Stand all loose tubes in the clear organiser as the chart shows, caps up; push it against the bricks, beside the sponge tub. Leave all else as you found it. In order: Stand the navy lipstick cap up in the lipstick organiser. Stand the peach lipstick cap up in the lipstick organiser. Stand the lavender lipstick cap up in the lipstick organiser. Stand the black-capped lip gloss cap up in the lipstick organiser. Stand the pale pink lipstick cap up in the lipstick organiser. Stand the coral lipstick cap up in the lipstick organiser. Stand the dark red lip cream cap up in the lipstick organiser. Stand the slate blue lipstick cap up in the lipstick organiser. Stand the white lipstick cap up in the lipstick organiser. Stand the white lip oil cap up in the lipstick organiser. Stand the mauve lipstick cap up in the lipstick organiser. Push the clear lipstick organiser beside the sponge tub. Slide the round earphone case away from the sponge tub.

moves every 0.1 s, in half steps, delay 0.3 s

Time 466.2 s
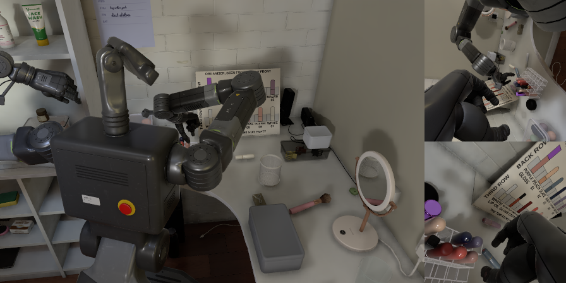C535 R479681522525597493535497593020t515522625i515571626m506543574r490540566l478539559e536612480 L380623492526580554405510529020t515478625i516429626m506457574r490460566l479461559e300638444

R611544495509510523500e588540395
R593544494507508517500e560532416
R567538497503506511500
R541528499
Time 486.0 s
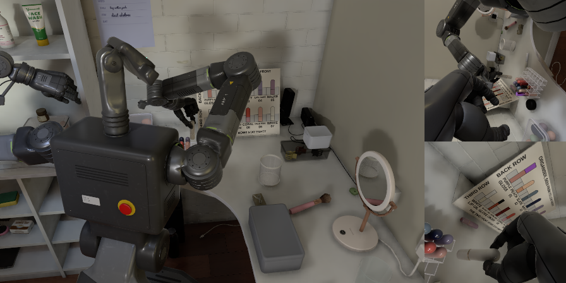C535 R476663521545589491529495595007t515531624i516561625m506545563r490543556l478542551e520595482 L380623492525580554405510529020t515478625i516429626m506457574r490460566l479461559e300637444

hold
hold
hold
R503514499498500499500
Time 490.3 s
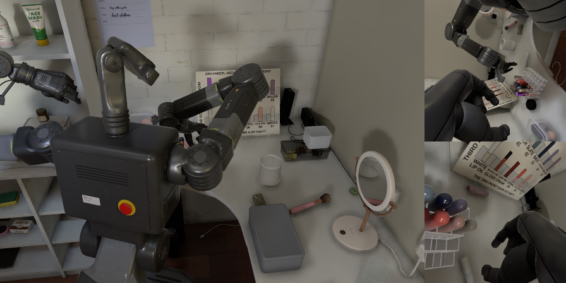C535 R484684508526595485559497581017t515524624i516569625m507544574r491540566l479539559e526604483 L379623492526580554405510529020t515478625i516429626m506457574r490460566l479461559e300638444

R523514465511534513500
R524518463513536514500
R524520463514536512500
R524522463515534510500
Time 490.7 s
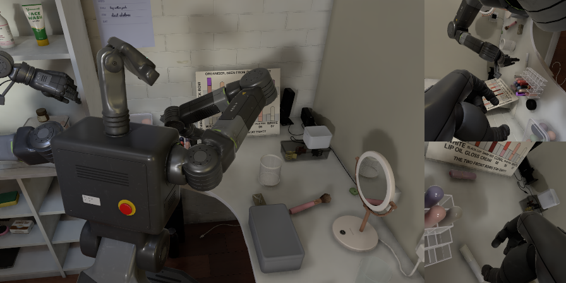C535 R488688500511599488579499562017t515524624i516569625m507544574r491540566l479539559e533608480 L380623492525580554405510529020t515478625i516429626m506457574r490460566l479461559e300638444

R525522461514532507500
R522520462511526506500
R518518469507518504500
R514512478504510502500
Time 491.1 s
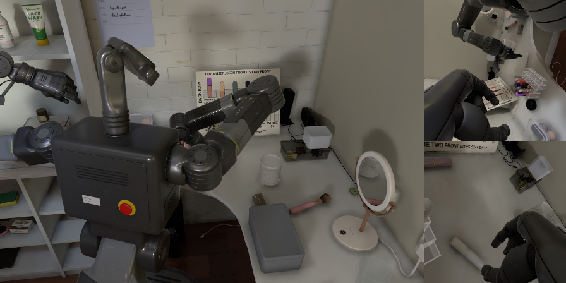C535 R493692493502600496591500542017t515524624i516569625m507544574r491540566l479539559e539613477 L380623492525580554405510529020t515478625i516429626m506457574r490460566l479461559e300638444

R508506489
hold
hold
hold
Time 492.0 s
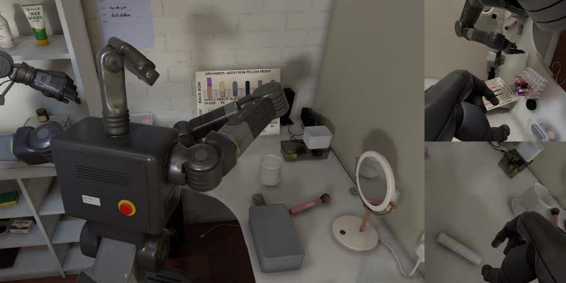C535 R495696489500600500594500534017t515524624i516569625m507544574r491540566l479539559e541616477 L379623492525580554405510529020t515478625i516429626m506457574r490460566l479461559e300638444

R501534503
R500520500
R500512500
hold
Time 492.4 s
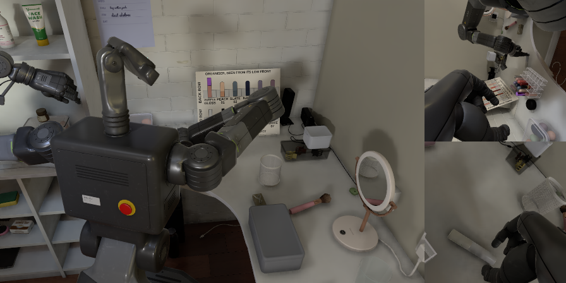C535 R494705492500600500594500534017t515524624i516569625m507544574r491540566l479539559e539621479 L379623492525580554405510529020t515478625i516429626m506457574r490460566l479461559e300638444

R503502499
Rt500501500i499501500
Rt500505499i500497500m500500499r500501499l500500499
Rt501509498i501493499m500500497r500500497l500500497
Rt501507499i501495499
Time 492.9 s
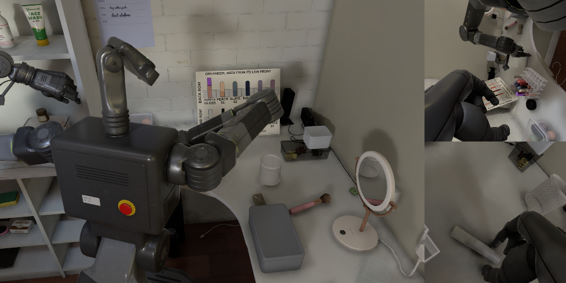C535 R494707492500600500594500534017t515524624i516569625m507544574r491540566l479539559e538623480 L379623492525580554405510529020t515478625i516429626m506457574r490460566l479461559e300638444

R501498498t500496501i500502501m500500501r499500501l500500501
Rt499499501i499500501
Rt499500501
R503500499t500504500i500496500l500500501
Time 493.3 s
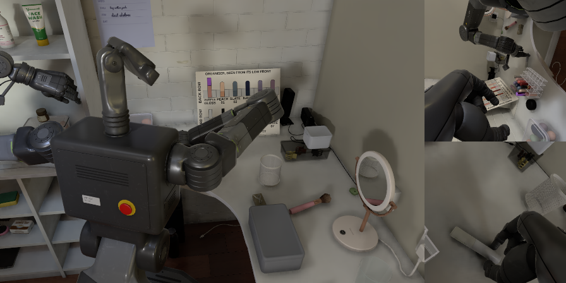C535 R494707492500600500594500534008t516531623i516564624m507544571r491540563l479539557e538623480 L380623492525580554405510529020t515478625i516429626m506457574r490460566l479461559e300638444

Rt500504500i500495500r500500501
Rt500504500
Ri500495500
Rt500503500i501494500
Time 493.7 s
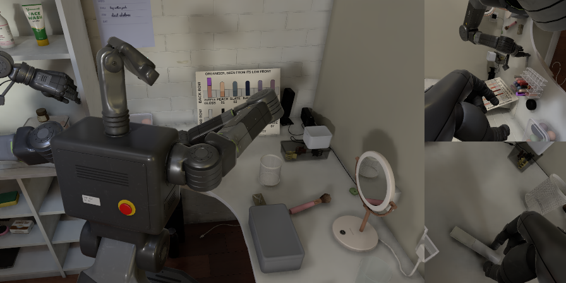C535 R494707492500600500594500534008t515531624i515565625m507543574r490540566l479539559e538623480 L379623492525580554405510529020t515478625i516429626m506457574r490460566l479461559e300638444

R501500498t500499500i500498500
Rt500500499i500498499r500500499
Rm500500499l500500499
R502496501t500503499i500498499
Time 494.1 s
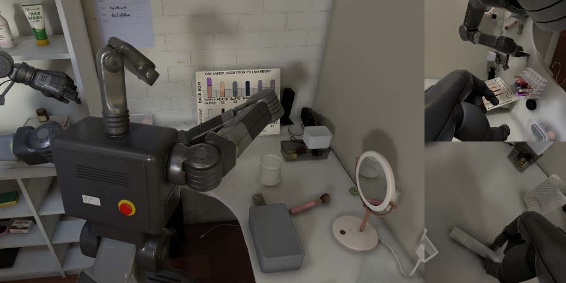C535 R494707492500600500594500534004t515533624i515562626m507544574r490540566l479539560e538623480 L380623492525580554405510529020t515478625i516429626m506457574r490460566l479461559e300638444

R501486503t500503500r500501499
R499472506498502499500
R498462512496502500500
R495456522492500498500m500500499
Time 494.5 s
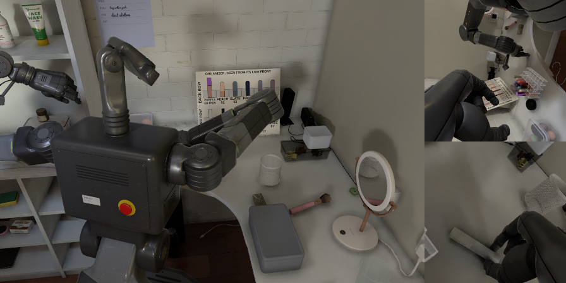C535 R494706492500600500594500534005t515533624i515561625m507544573r490540565l478539559e538622480 L380623492525580554405510529020t515478625i516429626m506457574r490460566l479461559e300638444

R492454532490500497500
R489456539487500495500
R486462544487500495500e470470514
R484470548487500495500
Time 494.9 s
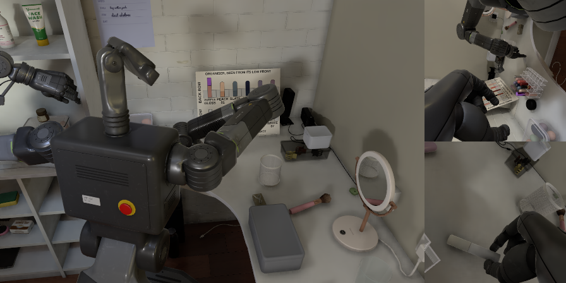C535 R493698495501600496594500533004t515533624i515561625m507544573r490541565l478539559e538617480 L379623492525580554405510529020t515478625i516429626m506457574r490460566l479461559e300638444

R484478548488500496500e464476517
R487486543490500497500e465476516
R490492533495498497500e468476513
R494498520e479490510
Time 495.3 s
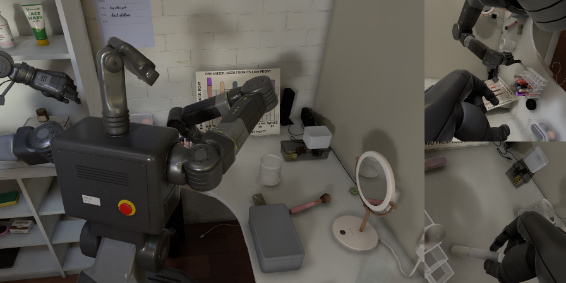C535 R490692503504599487594500533004t515533624i515561625m507544572r490541565l478539559e533613482 L379623492525580554405510529020t515478625i516429626m506457574r490460566l479461559e300638444

R500498509500500500500e489492503
R502498501e497498501
hold
hold
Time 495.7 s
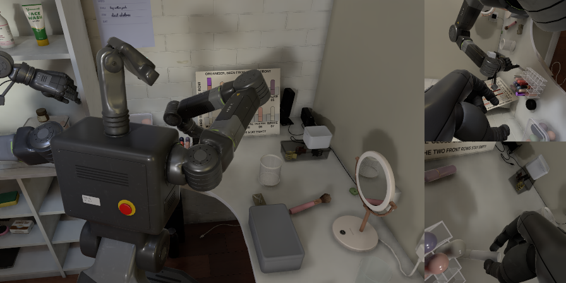C535 R488691509506598484594500533004t515533624i515561625m507544572r490541565l478539559e527610484 L379623492525580554405510529020t515478625i516429626m506457574r490460566l479461559e300638444

hold
hold
hold
Rt501504499i500497499l501500499
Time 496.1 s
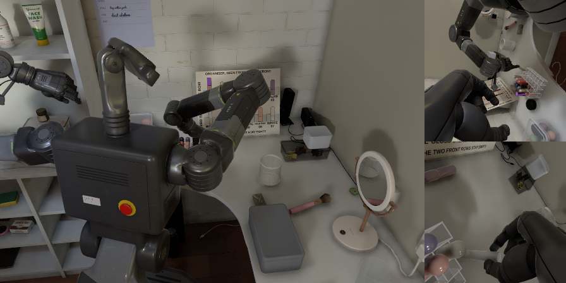C535 R488691509506598484594500533004t515533624i515561625m507544572r490541565l478539559e527609484 L380623492525580554405510529020t515478625i516429626m506457574r490460566l479461559e300638445

R502494501t501505499i501495499m500500498r500500498l501501498
R500474500498498499500m500500497r500500497
R500450500498494499500l500501498
R497432501496482498500m500500498r500501498l500500498e499450481
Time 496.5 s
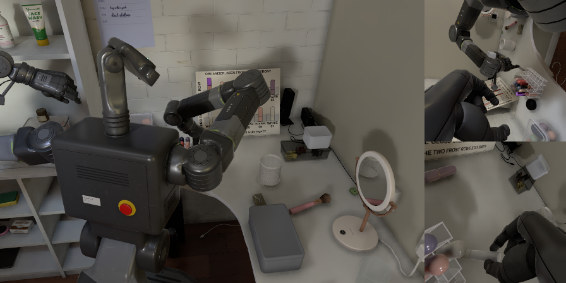C535 R488691509506598484594500533003t515534624i516560625m507544572r490541564l479539558e527609484 L380623492525580554405510529020t515478625i516429626m506457574r490460566l479461559e300638444

R496428500495470497500i500496499e491428475
R493430501493462496500e486430475
R491438500491460495500e494448477
R490442502492460494500
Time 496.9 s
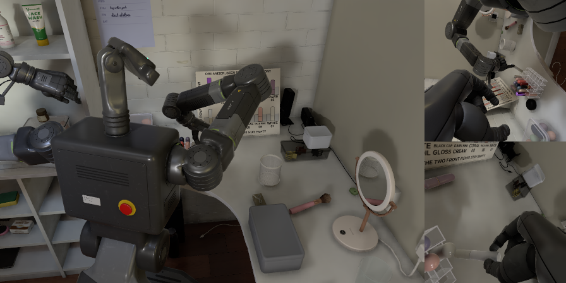C535 R488681509508598482591500541003t515534624i516560626m507544569r490541562l479540556e528604482 L380623492525580554405510529020t515478625i516429626m506457574r490460566l479461559e300638444

R489444503492460494500
R489446503495458493500
R487448502495458493500
R486452502495460493500
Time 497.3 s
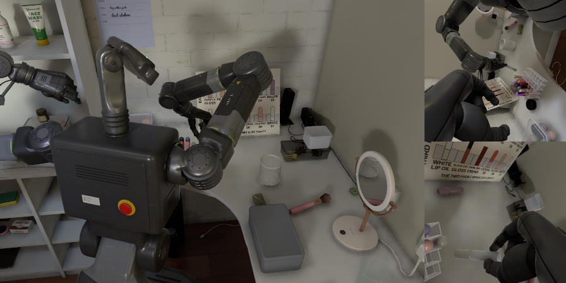C535 R486669509517597481577499563003t515534624i515560626m507544569r490541561l479540555e526593477 L380623492525580554405510529020t515478625i516429626m506457574r490460566l479461559e300637444

R485454503495460493500
R482456504496460491500
R480458503496460491500e496474482
R478460504497458492500
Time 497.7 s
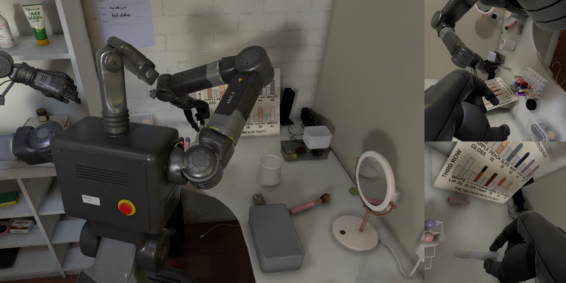C535 R483659510527595483557499582003t515534624i515560626m507544569r490541561l479540555e527587474 L380623492525580554405510529020t515478625i516429626m506457574r490460566l479461559e300637444

R475460505497458492500
R472462506500460491500
R469468504500460491500
R465472507500460491500
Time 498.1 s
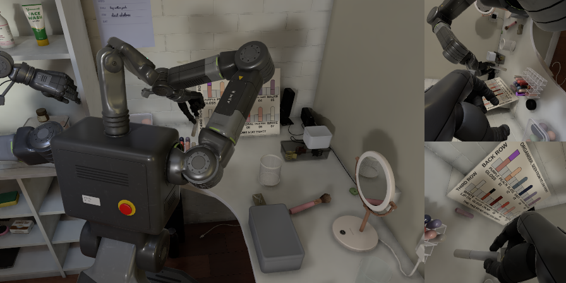C535 R479651511537593490532498595003t515534624i515560626m507544569r490541561l479540555e526583470 L379623492525580554405510529020t515478625i516429626m506457574r490460566l479461559e300638444

R462476507500458491500
R460482508500458491500
R457490509502458492500
R456498511502460492500
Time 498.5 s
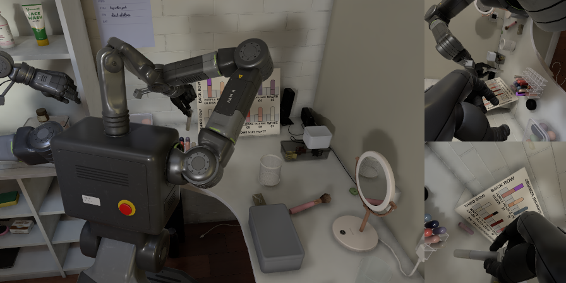C535 R473645513544590501505497600003t515534624i515560626m507544569r490541561l479540555e525581469 L379623492525580554405510529020t515478625i516429626m506457574r490460566l479461559e300638444

R456502511505460491500
R454508510505460491500
R452514509504460493500
R452522509504458493500
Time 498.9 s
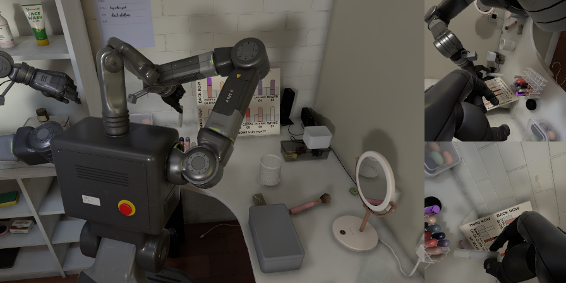C535 R464643515548587514476497597003t515534624i515560626m507544569r490541561l479540555e523581470 L379623492525580554405510529020t515478625i516429626m506457574r490460566l479461559e300638444

R452528509505458494500
R454534510507460495500
R456538511507464495500
R461538509505474496500
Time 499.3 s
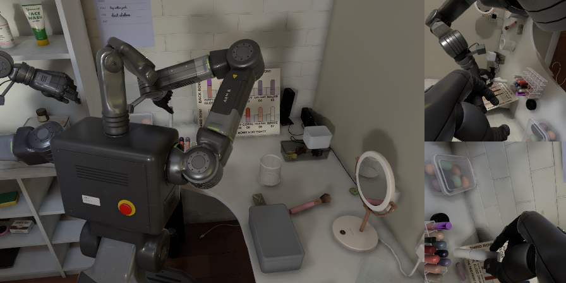C535 R453647518546583532447496585003t515534624i515560626m507544569r490541561l479540555e520584475 L379623492525580554405510529020t515478625i516429626m506457574r490460566l479461559e300638444

R471532508503486499500
R484520505
hold
R501500498500500500500
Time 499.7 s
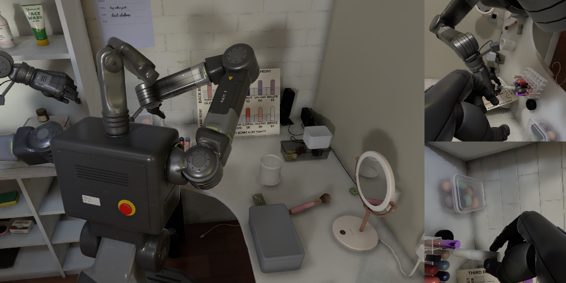C535 R445655520542580543433495574003t515534624i515560626m507544569r490541561l479540555e516588480 L379623492525580554405510529020t515478625i516429626m506457574r490460566l479461559e300638444

hold
hold
hold
R504514500498500499500
R506532501
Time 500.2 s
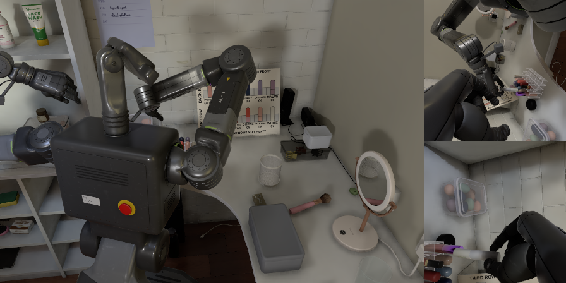C535 R444656521541580543432495573003t515534624i515560626m507544569r490541561l479540555e516589480 L380623492525580554405510529020t515478625i516429626m506457574r490460566l479461559e300638444

R506550501
R504556502501498498500e485524519
R503562499
R501560498
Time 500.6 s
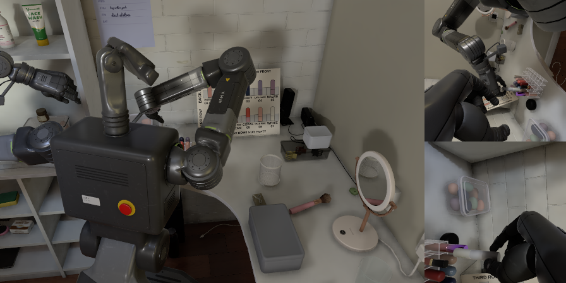C535 R445661521542580543432496573003t515534624i515560626m507544569r490541561l479540555e515592482 L379623492525580554405510529020t515478625i516429626m506457574r490460566l479461559e300638444

R501556498
R503544499
R503540499
R501540498
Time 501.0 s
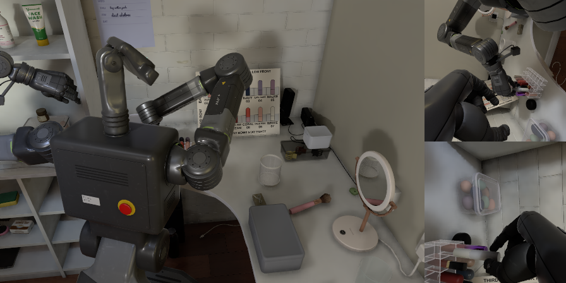C535 R445673521542580543431496573003t515534624i515560626m507544569r490541561l479540555e512599486 L379623492525580554405510529020t515478625i516429626m506457574r490460566l479461559e300637444

R501544498e484528514
R502544501e486528513
R503536499e490526511
R503526499t500504499i500497499e492516507
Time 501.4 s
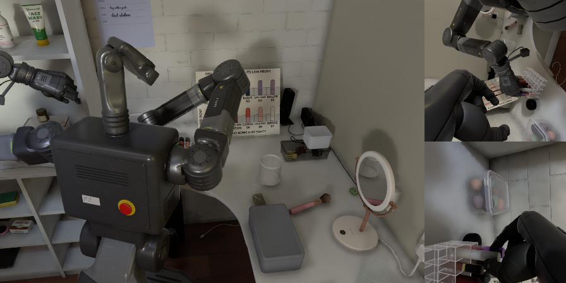C535 R445680521542580543431496573003t515534624i515560626m507544569r490541561l479540555e511603489 L380623492525580554405510529020t515478625i516429626m506457574r490460566l479461559e300637444

R501512498t500501500i500499500e495510504
Rt500499500i500501500e495502502
Rt500498500i500501500
Rt500498500i500502500
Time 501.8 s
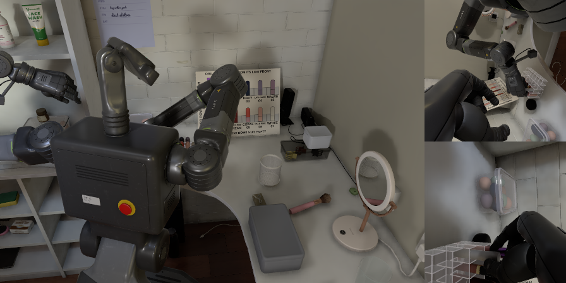C535 R445687521542580543431496573003t515534624i515560626m507544569r490541561l479540555e510608491 L380623492525580554405510529020t515478625i516429626m506457574r490460566l479461559e300638444

Rt500497500i499503500
Rt500496500i499505500
Rm500500502r500500502l500500502
Ri500502500m500499503l500499502
